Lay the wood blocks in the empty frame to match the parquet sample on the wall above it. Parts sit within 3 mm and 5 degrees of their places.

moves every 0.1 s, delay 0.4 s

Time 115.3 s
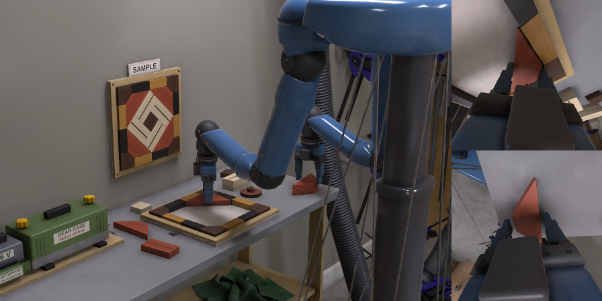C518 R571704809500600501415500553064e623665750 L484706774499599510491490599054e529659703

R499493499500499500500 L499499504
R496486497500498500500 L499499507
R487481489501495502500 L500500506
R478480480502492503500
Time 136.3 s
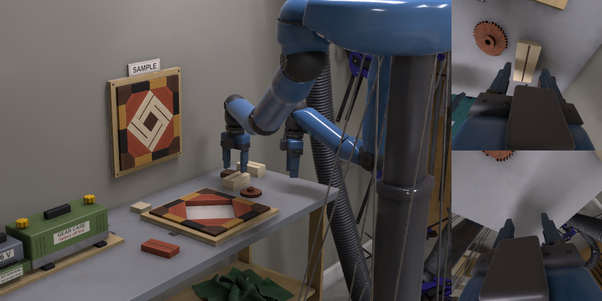C518 R557697809498600501491499600059e615665759 L508698820500600500420499560063e529631743

hold
hold
L500500499500500500460
L499500499500500500460
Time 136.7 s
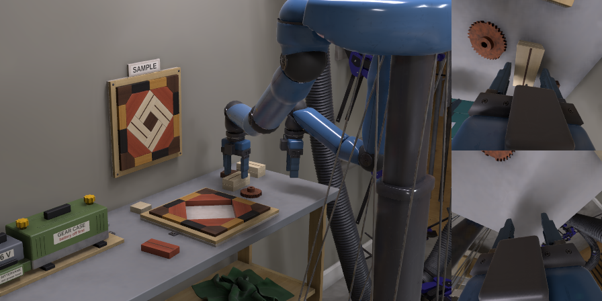C518 R557697809498600501491499600059e615665759 L508703820501600500420500561063e528630744

L499500500500500500460
hold
L501500500500500500460
L501500500500500500460
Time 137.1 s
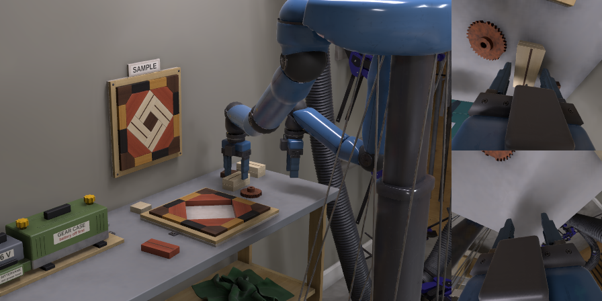C518 R557697809498600501491499600059e615665759 L508704820501600500420500561063e529630744

L500498499500500500490
L500493498500502500490
L498487495500504500490
L495481485500509500500
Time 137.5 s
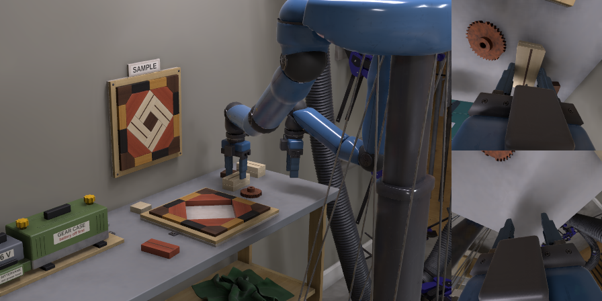C518 R557697809498600501491499600059e615665759 L508704820501600500420500561049e528630744

L491480471500514500500
L488486460500516500500
L486494453499517500500
L486499450499518500500
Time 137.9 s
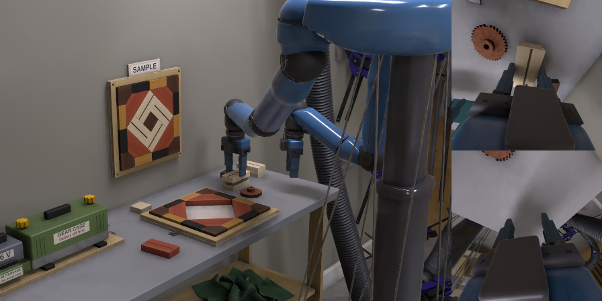C518 R557697809498600501491499600059e615665759 L508700818501600500423500564049e529632742

L485500450500518500500
L485501450500518500500
L485501451499518500500
L486502452499518500500
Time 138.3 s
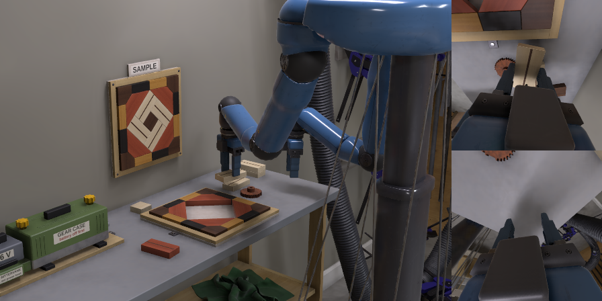C518 R557697809498600501491499600059e615665759 L502695800500600500441500581049e529645728

L487505454499518500500
L489508462500517500500
L491510472500515500500
L495509483499510500500
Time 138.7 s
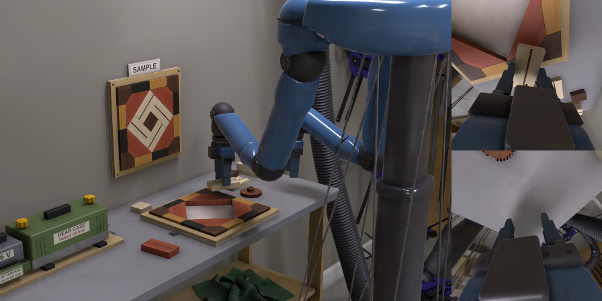C518 R557697809498600501491499600059e615665759 L496695779500600501465500594049e530656711

L498505492499505500500
L499502498
hold
hold
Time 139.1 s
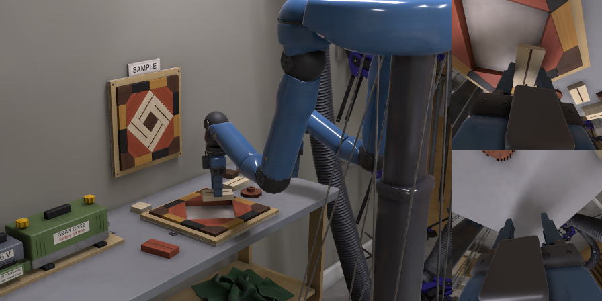C518 R557697809498600501491499600059e615665759 L492699763500600500488500599049e532660699

hold
hold
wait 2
L500501499
L500503498501499500500
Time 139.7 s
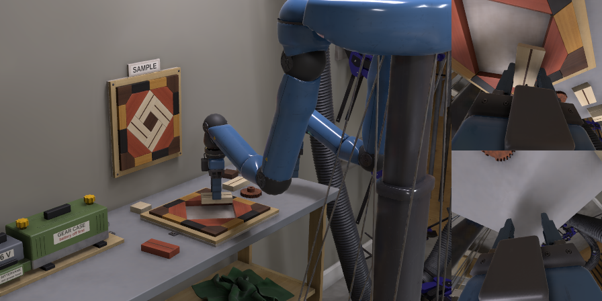C518 R557697809498600501491499600059e615665759 L491700762500600500491500600049e533661698

L500505499
L500506499502499500500
L501509499505500500500
L501510499506500501500
L501508499505500501500
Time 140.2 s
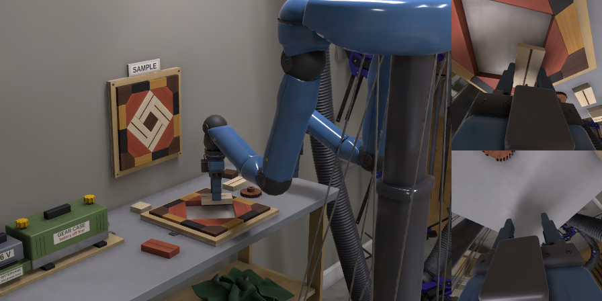C518 R557697809498600501491499600059e615665759 L491701762500600500490500600049e533661697

L502506499504500500510
L501503500502500500505
hold
hold
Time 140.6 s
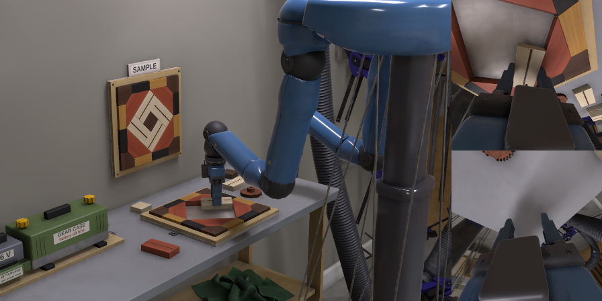C518 R557697809498600501491499600059e615665759 L491705762499600507490493599049e535662694

hold
hold
R500500500501500500504
R499500501 L500499503
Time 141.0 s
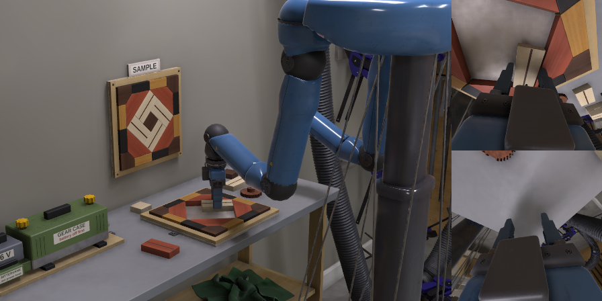C518 R557697809498600501491499600059e615665759 L492706762499600510490490599059e536663692

R497499503500503500500 L500500506
R491499513499508500500 L500500505
R483500523499512499500
R476500532499515499500 L499498500
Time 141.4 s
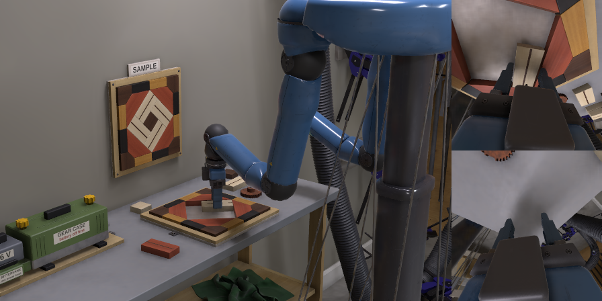C518 R557697809498600502491498600059e615665759 L492706762499600509490491599054e536663692

R472499536499516499500 L499496498
R471499538500516499500 L499492496499499500500
R471499539500515500500 L498487494497497499500
R471499539500515501500 L491483485495493499500
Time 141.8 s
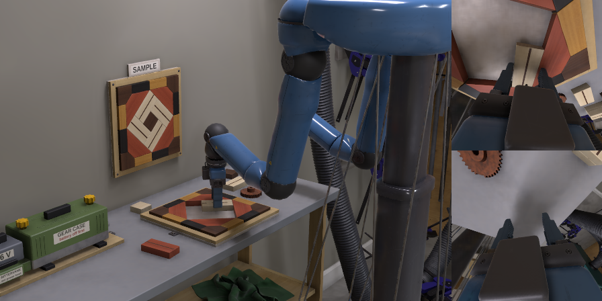C518 R551697816499600501505499600063e610665764 L492706763499600509490491599054e535662693

R471499538501516501500 L483482474495488499500
R471499537501516500500 L477489465495486499500
R472499535501515500500 L474496460496485499500
R477499529501514501500 L472500458498485500500
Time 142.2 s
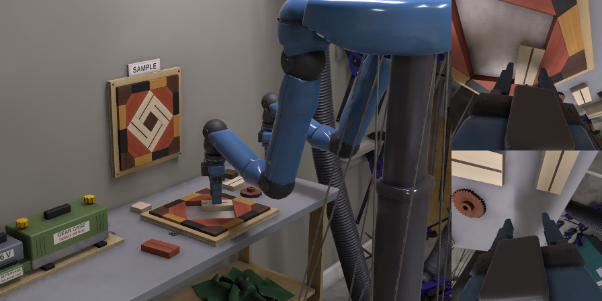C518 R538697833500600500529500596063e595660778 L491701761500600507487494599054e535662693

R484499521501513501500 L472500458500485500500
R491499513500509500500 L472500459500485500500
R495499506500504500500 L472500459499485500500
R498499502 L472500459499485501500
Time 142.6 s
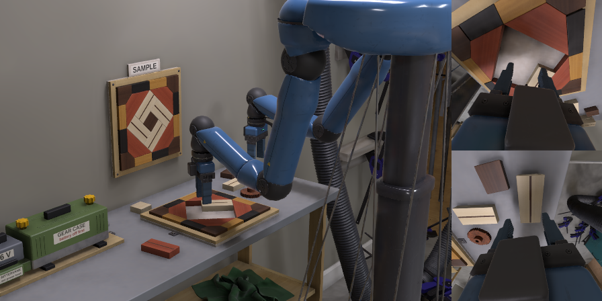C518 R526697849500600500550500586063e583651791 L480697745501600501466500594054e533662691

L472500459499485501500
L472500460499485500500
L474500462500485500500
R500500500500501500500 L479500469500486500500
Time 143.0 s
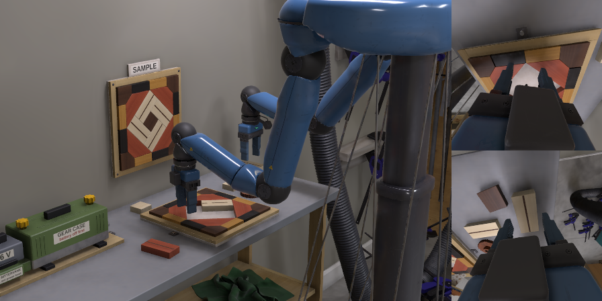C518 R522697854500600500560500580063e578646797 L469698729501600501448500585054e531663686

L484500477499488501500
L490499486499492501500
L496499493500496500500
L499500498500498500500
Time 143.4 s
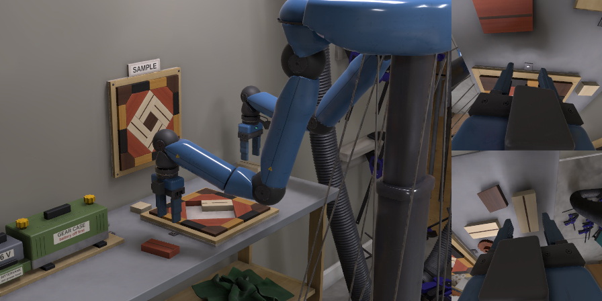C518 R522697854500600500560500580063e578646797 L456698710501600501427500569054e527663683

hold
L500500500
hold
R500501500
